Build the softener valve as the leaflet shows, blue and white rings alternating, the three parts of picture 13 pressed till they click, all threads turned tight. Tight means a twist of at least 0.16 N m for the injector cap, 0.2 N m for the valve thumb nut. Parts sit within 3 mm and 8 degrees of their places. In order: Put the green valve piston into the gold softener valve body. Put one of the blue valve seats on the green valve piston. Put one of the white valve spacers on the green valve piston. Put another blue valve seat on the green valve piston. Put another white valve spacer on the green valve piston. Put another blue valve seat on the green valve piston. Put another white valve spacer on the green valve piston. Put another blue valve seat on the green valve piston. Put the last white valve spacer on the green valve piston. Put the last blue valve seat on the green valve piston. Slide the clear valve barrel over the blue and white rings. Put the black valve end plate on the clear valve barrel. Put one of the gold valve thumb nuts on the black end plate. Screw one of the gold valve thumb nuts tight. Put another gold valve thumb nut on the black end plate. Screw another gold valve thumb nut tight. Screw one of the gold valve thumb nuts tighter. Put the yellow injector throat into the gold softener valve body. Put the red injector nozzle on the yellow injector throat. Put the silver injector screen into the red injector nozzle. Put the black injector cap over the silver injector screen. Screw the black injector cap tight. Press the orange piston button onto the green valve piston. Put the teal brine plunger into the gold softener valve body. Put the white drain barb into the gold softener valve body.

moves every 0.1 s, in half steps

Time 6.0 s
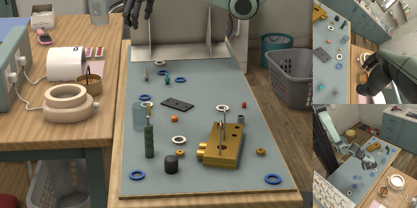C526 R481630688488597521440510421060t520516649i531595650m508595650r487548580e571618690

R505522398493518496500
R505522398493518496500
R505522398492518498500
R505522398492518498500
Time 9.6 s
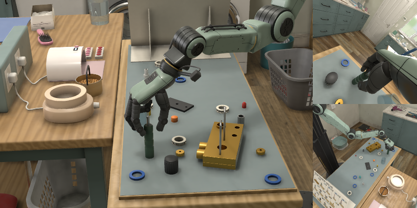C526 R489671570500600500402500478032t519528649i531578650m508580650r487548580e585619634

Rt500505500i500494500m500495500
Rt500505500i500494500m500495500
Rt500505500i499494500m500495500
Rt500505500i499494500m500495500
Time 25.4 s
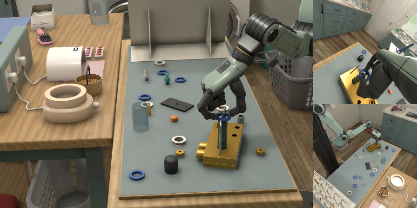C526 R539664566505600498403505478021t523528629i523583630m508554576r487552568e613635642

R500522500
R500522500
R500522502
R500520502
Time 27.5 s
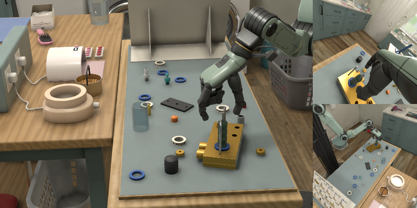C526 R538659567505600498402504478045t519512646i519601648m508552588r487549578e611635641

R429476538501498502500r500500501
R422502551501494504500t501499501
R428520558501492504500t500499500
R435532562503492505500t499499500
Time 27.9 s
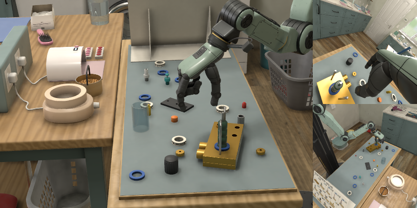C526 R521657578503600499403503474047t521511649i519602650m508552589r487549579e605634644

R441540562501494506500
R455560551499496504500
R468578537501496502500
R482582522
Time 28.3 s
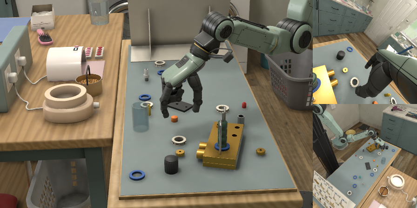C526 R510669589501600500405501470047t520511649i519602650m508552589r487549579e604635651

R493578511500500502500
R499566504
R500552502
R500530500
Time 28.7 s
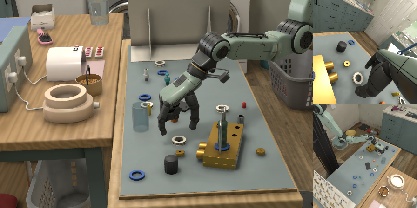C526 R509684591500600500405501470047t520511649i519602650m508552589r487549579e606636653

hold
hold
hold
R502508499t500502497i500496494
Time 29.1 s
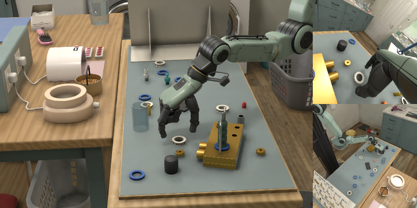C526 R509685591500600500405500470047t520511649i519602650m508552589r487549579e607637653

R503516497t500505492i500495492
R501526496t500504492i501496492
R500530498i501496492
R500530498t501504492i502496492
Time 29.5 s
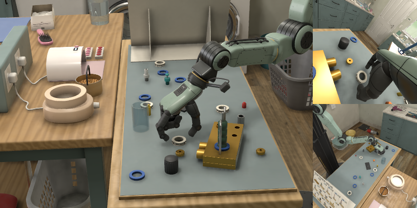C526 R509691590500600500405500470038t520516640i520595640m508552589r487549579e607637653

R502526500t501506490i501496492
R500520500t501505491i501496494
R500512500t501504495i501496497
R500506500t501504498i501496499
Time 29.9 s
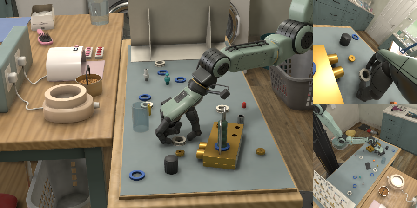C526 R509695590500600500405500470029t521522630i522589631m508552589r487549579e607637653

Rt501503499i501496500
Rt500502499i500495500
Rt500502500i500495500
Ri500498500
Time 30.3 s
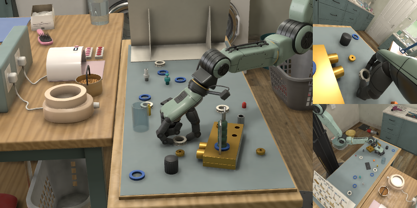C526 R510695590500600500405500470023t522525629i522584631m508552589r487549579e607637653

Rt500502499i500499499
Rt501505498i501497498m500500497r500500497
Rt501506498i501494498m500500496
Rm500500496r500500496
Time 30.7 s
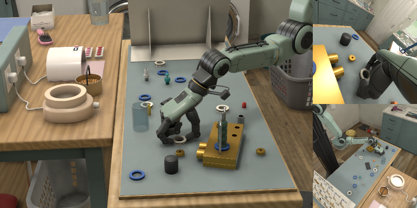C526 R510695590500600500405500470022t522527628i523584630m508552586r487549577e607637653

Rt500505499i501493498m500500496r500500497
R500496500m500500496r500500497
R500478500m500500496r500500497
R500454500m500500496r500501497
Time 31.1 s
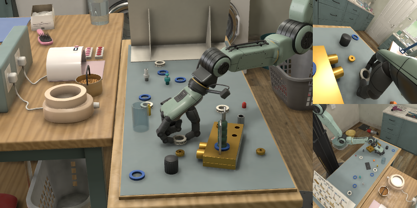C526 R510693590500600500405500470021t523527629i523583630m508552581r487549573e607637653

R502432499t500505498m500500496r500501497
R505416497500502500500
R510406494500504500500m500501498r500501497
R519404488500506500500
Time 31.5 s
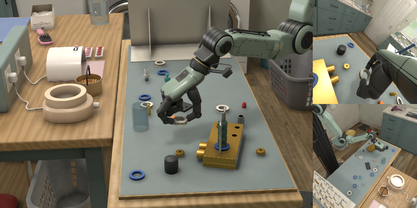C526 R511676589499600500404499471021t523528629i523583630m508553577r487550570e607636652

R542418473500506498500m500502498r500501498
R562438456
R574450444502502499500
R575458438
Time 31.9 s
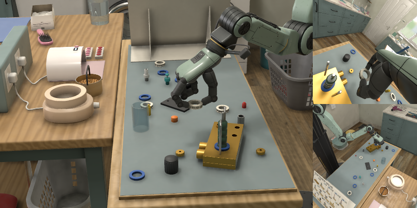C526 R521662582499600499403499474022t523528629i523583630m508555575r487551568e609636648

R571468439500504498500
R563480444500506498500
R548498454500504498500
R533514467500502500500
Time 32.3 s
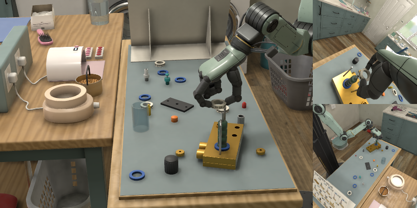C526 R537656568499600500403499478022t523528629i523583630m508555575r487551568e613635642

R518514484
hold
hold
R498500501500500498500
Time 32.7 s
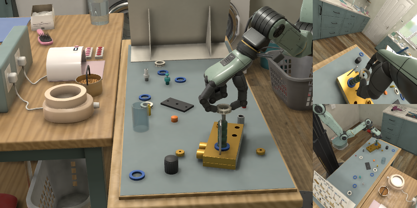C526 R539658566499600500402499478022t523528629i523583630m508555575r487551568e614635642

R500500500
hold
hold
hold
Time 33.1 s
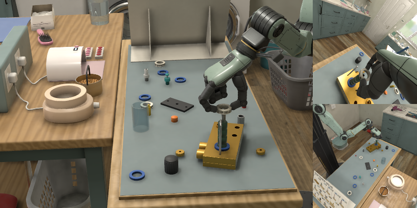C526 R539658566500600500402500478022t523528629i523583630m508555575r487551568e614635641

R500508502494500499500
R498516501493500496500
R498520500495500497500
R500520500
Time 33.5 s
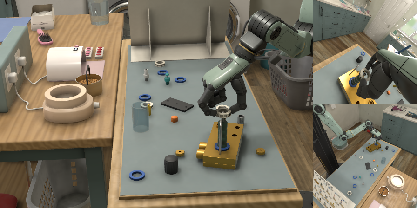C526 R539662566502600497402501478022t523528629i523583630m508555575r487551568e614636643

R500522500
R500520500
R502520500
R500522500
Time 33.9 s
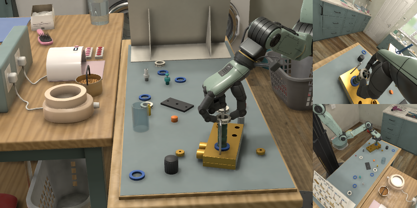C526 R539666566502600497402501478022t523528629i523583630m508555575r487551568e615637644

R500522500
R500520500
R500512500
hold
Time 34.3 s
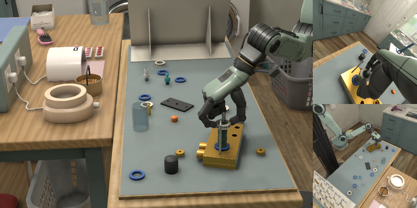C526 R539670566502600497402501478022t523528629i523583630m508555575r487551568e616637645

hold
R500500500t500504499i501495499r500501500
R500502500t500501500i500498500r500501500
Rt500499500i500500499r500499500
Ri500500499r500499500
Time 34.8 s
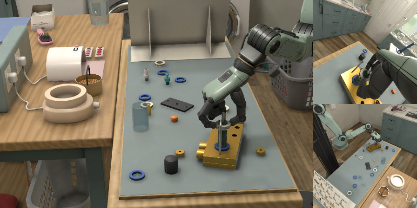C526 R539670566502600497402501478024t523527629i523585630m508555575r487551568e616637645

Rt500499500i500501500
R500500500t500499500i500501500
Rt500496500i500503500
R500496500t500495500i500504500
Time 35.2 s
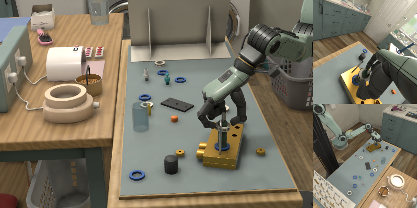C526 R539670566502600497402501478028t522524629i523587631m508555575r487551568e616637645

R500476500t500498500m500500501r500500501
R500454500m500499506r500498506
R494436499500498500500m500499507r500499506
R483430496500494500500i499500500m500500507r500499507
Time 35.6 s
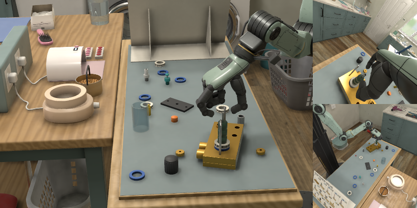C526 R538659566501600496403501477029t523523629i522589631m508553582r487549573e614636643

R450454486502484500500m500500507r500499506
R419490476504476501500m500499506r500499505
R409516469502474500500m500499505
R409530467502478500500
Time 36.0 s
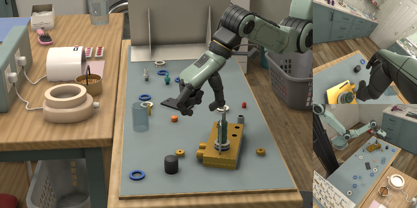C526 R521658560502600499408501460029t523523629i522589631m508553589r487548579e603630637

R413534470501480502500
R420538474499480504500
R445550482497484503500
R471558491497492503500
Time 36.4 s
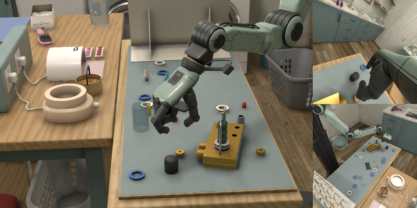C526 R506667555502600500414501449029t523523629i522589631m508553590r487548579e592623633

R488540497
R498514500498500501500
hold
hold
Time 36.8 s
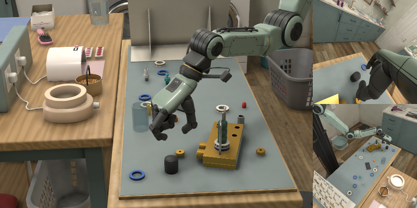C526 R505671555501600499414500448029t523523629i522589631m508553590r487548579e591623633

B501500500
B509500500
B522500500
B532500500
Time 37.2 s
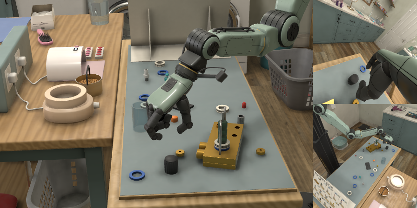C526 R500670554500600499414499448029t523523629i522589631m508553590r487548579e587623632

B535500501
B529500501
B516500500
hold
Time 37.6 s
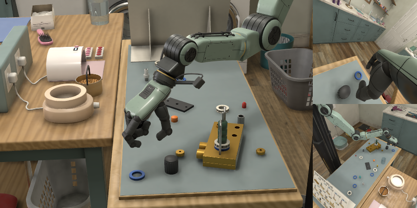C526 R488672550501600499414501448029t523523629i522589631m508553590r487548579e576623628

R513490505
hold
hold
hold
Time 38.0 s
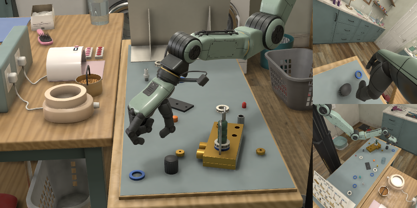C526 R490671550501600499414500448029t523523629i522589631m508553590r487548579e576623628

hold
hold
R488514497500496500500t499499501i500502501
R469536490500490500500t497495507i498505507
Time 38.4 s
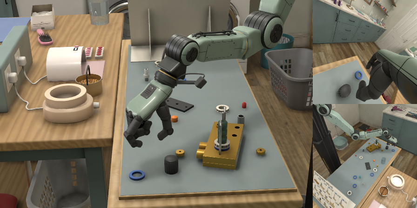C526 R488673550501600499416500446030t522522630i522591632m508553590r487548579e575622628

R456550487501488502500t497492513i498508513
R453552488501488502500t498491515i498509516
R469548492500490502500t500494511i500503510
R484538496498494501500t502498506i500502505
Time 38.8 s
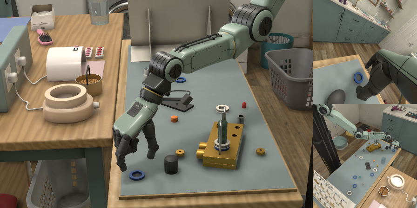C526 R480685547501600500420501439045t520512647i520600649m508553590r487548579e567615624

R494522499t502500502
Rt501500501
Rt500498500
Rt498498500
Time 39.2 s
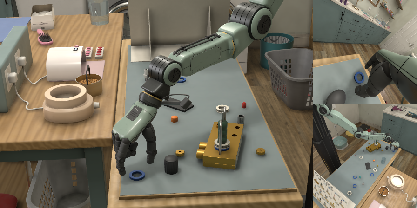C526 R479686547500600500421500439047t521511649i519601650m508553590r487548579e566613623

R500502500t498499499i500498497
R500508500t499504494i500495492
R499516498t500505492i500496492
R499524496i501497492
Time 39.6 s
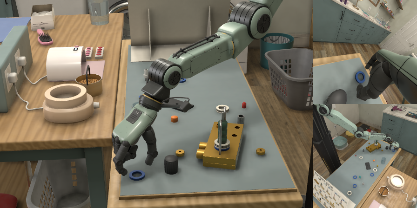C526 R479689547500600500421500439039t520516642i520596642m508553590r487548579e565612623

R499530496t500503493i501496492
R500530498502500500500t501505490i501496492
R500526500t501505490i501496492
R500518500t501504493i501496496
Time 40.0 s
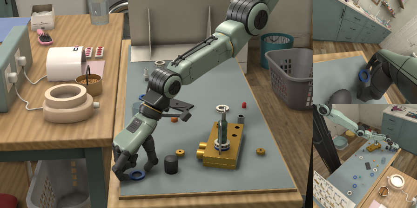C526 R479694546500600500421500439032t521521632i521591632m508553590r487548579e562608620

R500514502t501504497i501496498
Rt501504499i501496500
Ri501495500
Ri500495500
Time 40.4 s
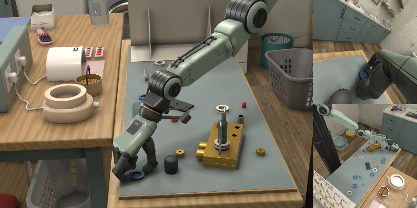C526 R479696546500600500421500439024t522525629i523585630m508553590r487548579e562607620

Rt500502499i500495500
Rt500500499i499500500
Rt500502499i500498499m500500499
Rt501505499i501496498m500499496r500500497
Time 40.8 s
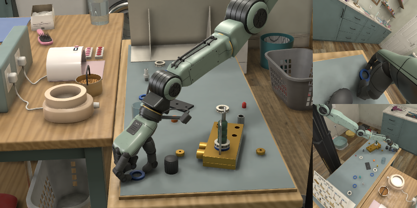C526 R479696546500600500421500439023t522526628i523584630m508553589r487548579e562607620

Rt501504500i501496499r500500496
Rt500502500i500497500m500500496
Rm500500496r500500497
Rr500501497
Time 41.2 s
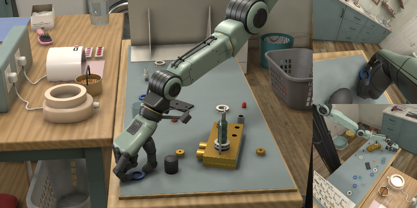C526 R479696546500600500421500439021t522528629i523584630m508552583r487548574e562607620

Rm500501497
R500500500
R500488500
R502472500
